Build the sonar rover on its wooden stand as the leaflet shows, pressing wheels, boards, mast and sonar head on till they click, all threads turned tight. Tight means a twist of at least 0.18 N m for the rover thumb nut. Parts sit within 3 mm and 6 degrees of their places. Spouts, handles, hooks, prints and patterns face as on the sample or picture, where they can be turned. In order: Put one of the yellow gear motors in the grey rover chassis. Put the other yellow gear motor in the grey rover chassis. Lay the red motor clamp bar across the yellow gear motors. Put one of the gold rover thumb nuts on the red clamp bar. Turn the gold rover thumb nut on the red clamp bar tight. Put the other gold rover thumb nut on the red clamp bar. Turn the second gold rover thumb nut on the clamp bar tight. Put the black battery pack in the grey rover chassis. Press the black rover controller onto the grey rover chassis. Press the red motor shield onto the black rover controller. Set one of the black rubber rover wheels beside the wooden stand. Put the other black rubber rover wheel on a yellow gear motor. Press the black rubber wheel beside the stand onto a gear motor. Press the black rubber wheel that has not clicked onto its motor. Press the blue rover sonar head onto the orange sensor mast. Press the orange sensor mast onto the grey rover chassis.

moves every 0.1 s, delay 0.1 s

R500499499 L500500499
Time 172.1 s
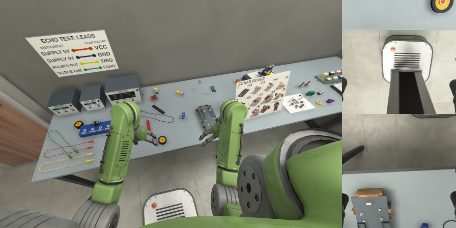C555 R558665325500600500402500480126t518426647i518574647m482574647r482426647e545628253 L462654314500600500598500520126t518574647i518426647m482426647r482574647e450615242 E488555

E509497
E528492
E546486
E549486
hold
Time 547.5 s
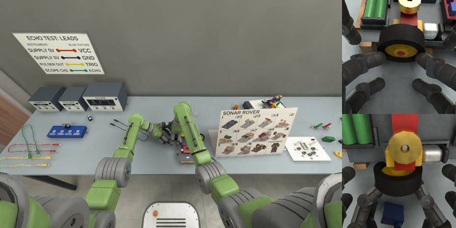C552 R506686355486599500499500400100t519442646i518558647m482565647r482433647e540635281 L501691355575566501502500400033t518526647i518477644m482475647r482525646e454621282 E500552

Rm500496500r500504500
R504499499m500496500r500504500
Rm500497500r500504500
Rr500504500
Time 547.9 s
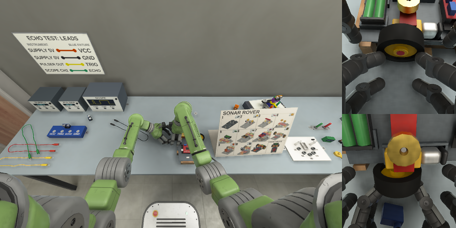C552 R506686354486599500499500400100t519442646i518558647m482560647r482438647e540635281 L501691355575566501502500400033t519526647i518477644m482475647r482525646e454621282 E500552

L515501499
Rm500499500 L509500499
L503499499
L498497498
L491492499t498499499i500497502
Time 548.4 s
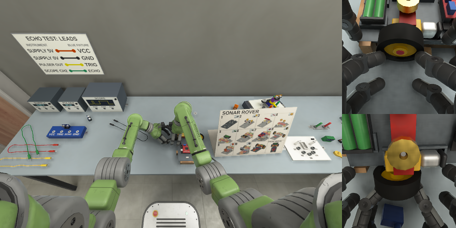C552 R505686354485599500499500400100t519442646i518558647m482558647r482441647e538635281 L498691355575567501501500400032t520525647i518477646m482475647r482525646e451621282 E500552

L485485500t497500498i500496501
R499494499 L480481500t496501498i500496500
R499487499 L479482499t499501500i500499499
R499480499 L482484499t501501501i500501499
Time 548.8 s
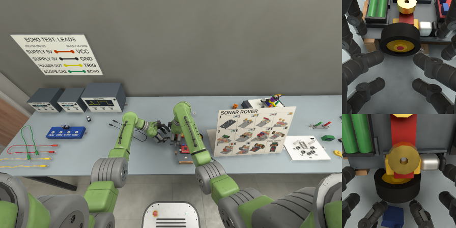C552 R504685354485599500499500400100t519442646i518558647m482558647r482441647e537634281 L490685355574567501501500400034t517524645i518474647m482475647r482525646e448619280 E500552

R501476499 L487488499
R501478499 L494493498i500501500
R501484499
R501492499
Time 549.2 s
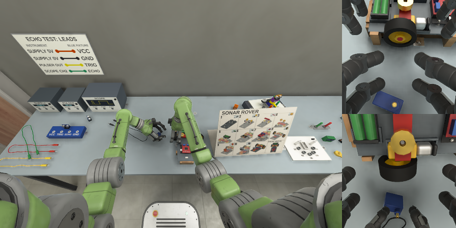C552 R505677354485599501499501400100t519442646i518558647m482558647r482441647e537633282 L486681355574567501501500400034t518525646i518475647m482475647r482525646e447617280 E500552

hold
R500499499
hold
hold
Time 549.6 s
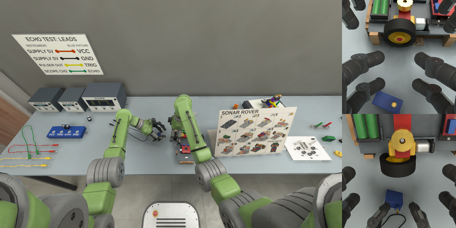C552 R504675354485599500499500400100t519442646i518558647m482558647r482441647e537632283 L486681355574567500501500400033t518525646i518475647m482475647r482525646e447617280 E500552

hold
hold
R498499499
R497499500
hold
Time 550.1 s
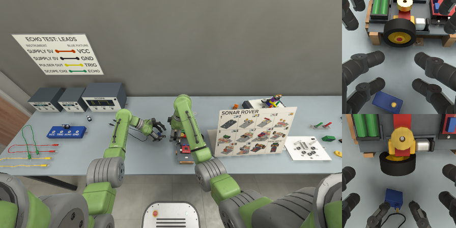C552 R503675354485599500499500400100t519442646i518558647m482558647r482441647e536632283 L486681355574567500501500400033t518525646i518475647m482475647r482525646e447617280 E500552

R500500499
hold
hold
R511501499t500505500i500494500m500494500r500505500
R523502500500500499500t500511500i500489500m500489500r500510500
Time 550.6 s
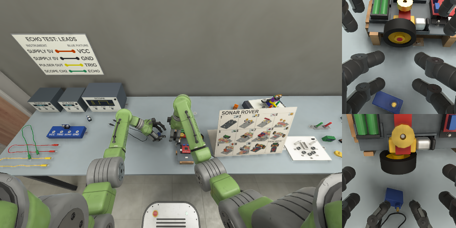C552 R504675354485599500500500400100t519442646i518558647m482558647r482441647e537632283 L486681355574567500501500400033t518525646i518475647m482475647r482525646e447617280 E500552

R537504501500500497500t500511500i500488500m500488500r500511500
R548505502500500495500t500508500i500490500m500495500r500511500
R555507501500500494500t500504500i500495500m500495500r500504500
R556507501500499493500t500503500i500497500m500496500r500504500
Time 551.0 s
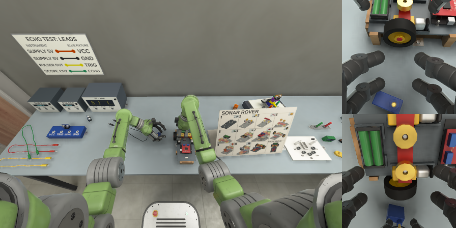C552 R517677355489599500500500400077t519454646i518546647m482547646r482452647e541633282 L486681355574567500501500400033t518525646i518475647m482475647r482525646e447617280 E500552

R554507502500499493500t500497501i500493500m500491500r500507500
R549506502500500494500t500510500i500475497m500475497r500525497
R539505501500500496500t500501500i500501500m500499500r500501500
R528503500500500497500t500501499i500507500m500506500r500494500
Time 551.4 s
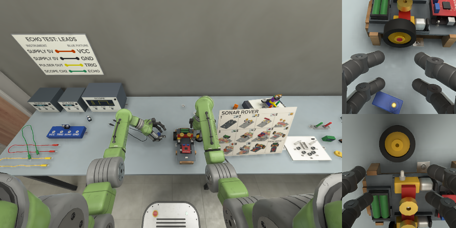C552 R541680356498600500500500400056t519459647i518531646m482532646r482468646e547634281 L486681355574567500501500400033t518525646i518475647m482475647r482525646e447617280 E500552

R515501499t500497500
Rm500506500
hold
hold
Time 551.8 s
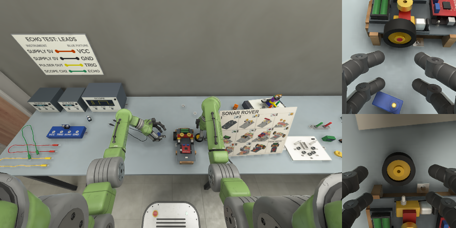C552 R547681356499600499500499400069t519457647i518543646m482542646r482458647e548634281 L486681355574567500501500400033t518525646i518475647m482475647r482525646e447617280 E500552

hold
hold
R499505500
R499512500
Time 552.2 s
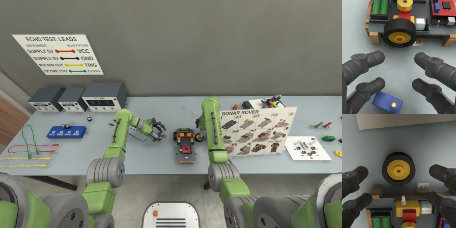C552 R547682356500600500500500400070t519457647i518543646m482543646r482457647e548635281 L486681355574567500501500400033t518525646i518475647m482475647r482525646e447617280 E500552

R499519499
R499522499501500499500
R499521499
R500518499
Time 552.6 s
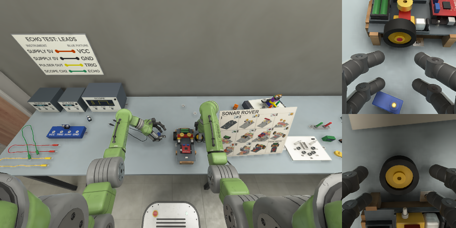C552 R546690357500600500500500400070t519457647i518543646m482543646r482457647e548637280 L486681355574567500501500400033t518525646i518475647m482475647r482525646e447617280 E500552

R500514499
R500510499
hold
R500501499
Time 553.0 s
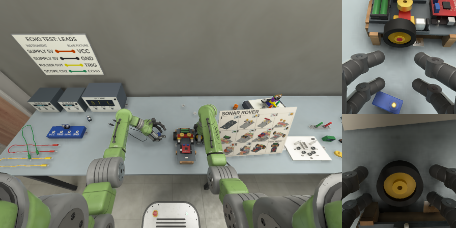C552 R546695357500600500500500400070t519457647i518543646m482543646r482457647e548637279 L486681355574567500501500400033t518525646i518475647m482475647r482525646e447617280 E500552

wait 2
Rt500503500i500497500m500497500r500503500
Rt500505500i500495500m500495500r500505500
Rt500505500i500495500m500495500
Rt500505500i500495500m500495500r500505500
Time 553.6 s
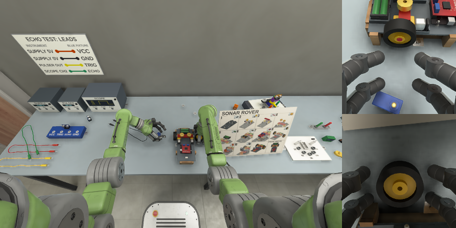C552 R546695357500600500500500400062t519461647i518539646m482539646r482461647e548637279 L486681355574567500501500400033t518525646i518475647m482475647r482525646e447617280 E500552

Rt500505500i500495500m500495500r500505500
Rt500505500i500495500m500495500r500505500
Rt500505500i500495500m500495500r500505500
Rt500505500i500495500m500495500r500505500
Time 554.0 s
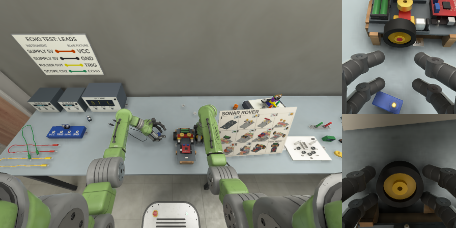C552 R546695357500600500500500400050t519467647i518534646m482533646r482466647e548637279 L486681355574567500501500400033t518525646i518475647m482475647r482525646e447617280 E500552

Rt500505500i500495500m500495500r500505500
Rt500506500i500495500m500495500r500505500
Rt500506500i500495500m500495500r500505500
Rt500501500i500495500m500500501r500505500
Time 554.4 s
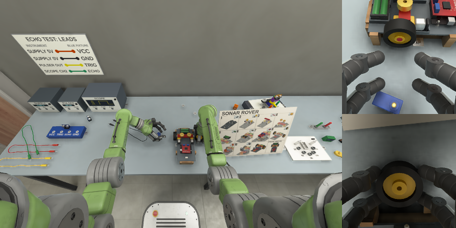C552 R546695357500600500500500400040t519473647i518529647m482529647r482471647e548637279 L486681355574567500501500400033t518525646i518475647m482475647r482525646e447617280 E500552

Rt500503499i500497499m500497499r500503499
Rt500509497i500489497m500488497r500510497
Rt500514496i500482495m500480494r500518495
Rt500515495i500479494m500479494r500520494
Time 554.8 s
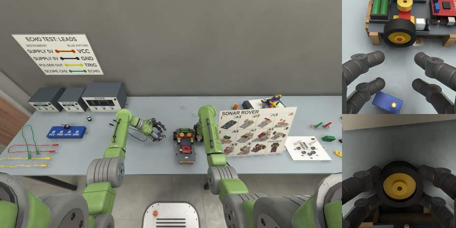C552 R546695357500600500500500400037t519474646i518527646m482528646r482474646e548637279 L486681355574567500501500400033t518525646i518475647m482475647r482525646e447617280 E500552

hold
hold
R501492499 L492493500502500499500t500506500i500494500m500494500r500506500
R502484499m500480494 L482486501505501498500t500511500i500488500m500489500r500511500
R503477499 L471477503514504495500t500516500i500484500m500484500r500516500
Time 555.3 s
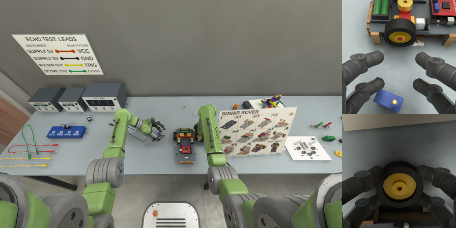C552 R546692356500600500500500400037t519475646i518527646m482528646r482474646e548637279 L482679355575566502500503400044t518530646i518471647m482470647r482530647e445617279 E500552

R502475500 L464471506524506492500t500515500i500484500m500485500r500515500
R499474504 L463466512533507490500
R495474509 L467465517538506490500
R487472518 L474466524541505492500i500498500
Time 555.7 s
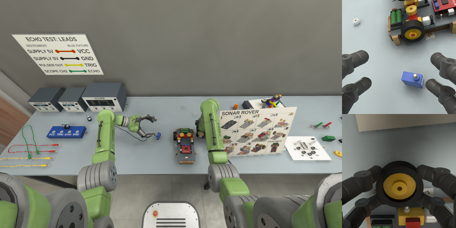C552 R546682359500600500500500400037t519475646i518527646m482528646r482474646e548634283 L469665361583551520495544410073t518545646i518455647m482456647r482544647e440618276 E500552

R479470526e492483531 L481467529543503494500e494505501
R472467530 L487468531543500496500r500501500
R468467530500501501500 L490470530543498497500
R464466528502505502500 L494473527543496499500
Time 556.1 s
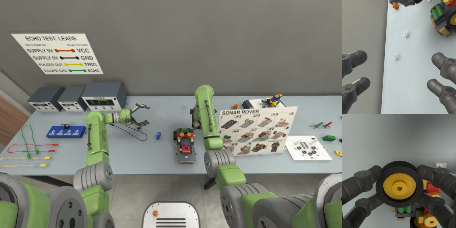C552 R536668370500600500500500400037t519475646i518527646m482527646r482474646e544624295 L462651374586526543497587452074t518545646i518455647m482456647r482545647e437621276 E500552

R462469523504511504500 L498477522542493501500
R466474517507523509500 L501482515540491503500
R471479512510533514500 L503487509537489504500
R476484507510539517500 L505492504529490503500
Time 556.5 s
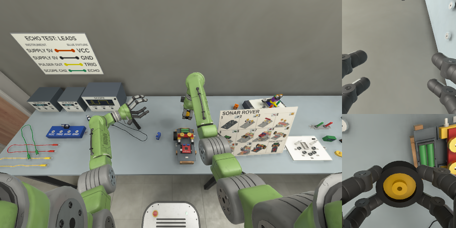C552 R521658378491599510470507405037t519475646i518527646m482527646r482474646e540619299 L462643382580500560496600506074t518545646i518455647m482456647r482545647e439627273 E500552

R479487505508539519500 L506494501520492502500
R481489505506538521500 L504496499511496502500
R481490505505538523500
R482491503503537525500
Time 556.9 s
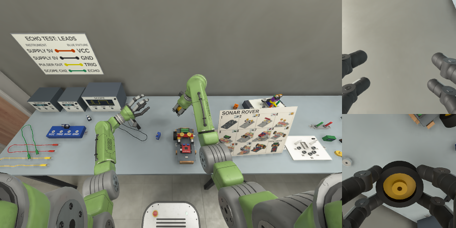C552 R512653382474592529423499436037t519475646i518527646m482527646r482474646e541623293 L462641383576490564492597524074t518545646i518455647m482456647r482545647e440630271 E500552

R483492502502535527500
R484493501500534528500
R485493501499532530500
R486493501497530531500
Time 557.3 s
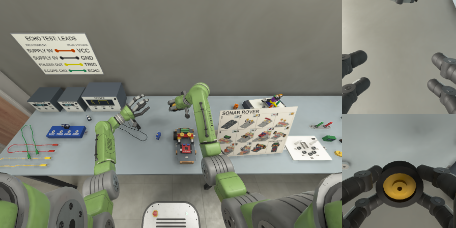C552 R504650384459579546409465478037t519475646i518527646m482527646r482474646e542629284 L463641383576490564492597524074t518545646i518455647m482456647r482545647e441630271 E500552

R487494501496529533500
R487495501495527534500
R487496500494525535500
R487496500493523537500
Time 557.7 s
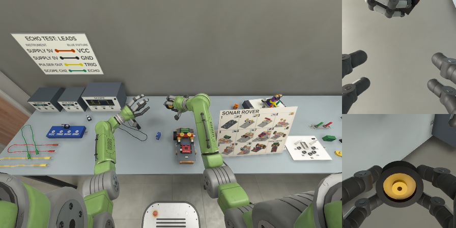C552 R498647385447560560434426515037t519475646i518527646m482527646r482474646e544634275 L463641383576490564492597524074t518545646i518455647m482456647r482545647e441630271 E500552

R487496500492521538500
R488496500491518539500
R488496500490516540500
R489497500489514540500
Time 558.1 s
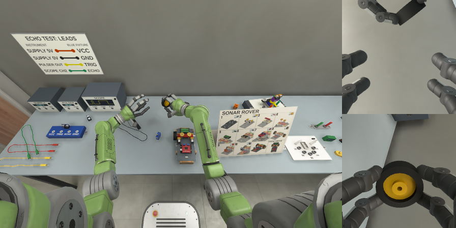C552 R493645386438536569489408538037t519475646i518527646m482527646r482474646e545638268 L463641383576490564492597524074t518545646i518455647m482456647r482545647e441630271 E500552

R489497500489512541500
R488498499488509541500
R488498499488506542500
R488497500488503542500
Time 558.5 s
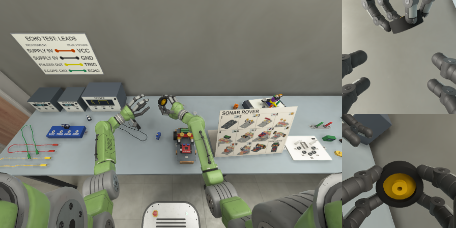C552 R487643386434511574545427551037t519475646i518527646m482527646r482474646e545641264 L463641383576490564492597524074t518545646i518455647m482456647r482545647e441630271 E500552

R487497500488501542500
R486496500489499540500
R487497499489497537500
R489496499492496530500
